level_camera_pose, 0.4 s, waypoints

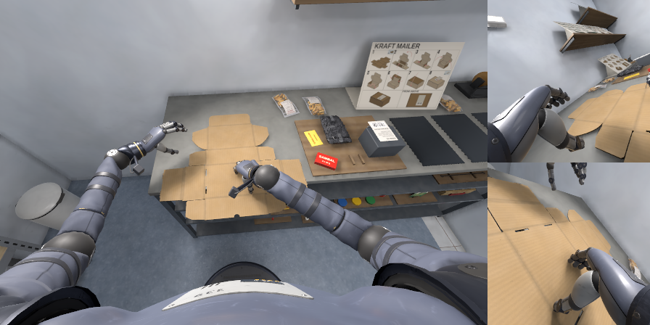R 1 663 360, 0 100 5, -50 -5 86, 83, tips 14 -3 124, 21 96 125, 3 95 125, -12 96 122, -28 97 106. L -256 584 499, 60 68 42, -40 71 -58, 83, tips 15 2 124, 21 -95 126, 4 -96 125, -12 -97 122, -27 -93 108. Base. Head -4 56. Camera 1500, 0 83 56, 100 0 0
R500666340500600505450495586083t500500500i500500500m500500500r500500500l500500500 L436646375560568542460571442083t500500500i500500500m500500500r500500500l500500500 B500500500 E500500

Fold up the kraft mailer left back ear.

R501668339498597523450479584084t502500500i500499500m501502501l500501500 Li500500499l499496499
